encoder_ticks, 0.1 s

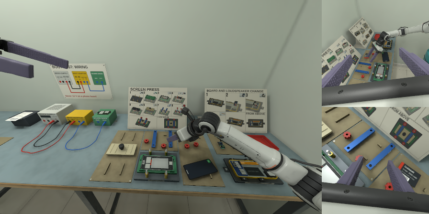R joints 50 41 -49 106 -130 71 23, 589 -146 76, 56 30 -77, 46 -89 -1, 66. L joints 93 58 -46 79 -42 91 -37, 462 217 471, 12 -92 -38, -99 -14 3, 128. Torso joints 363. Base. Camera 160 -12 506, 87 -12 -48, -13 -99 0
2621,2513,1489,3255,564,2860,2310,66,3106,2709,1527,2942,1566,3080,1624,128,363,0,0,2048

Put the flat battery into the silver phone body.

2609,2512,1497,3226,461,2891,2439,101,3106,2708,1527,2942,1566,3080,1624,128,363,0,0,2048
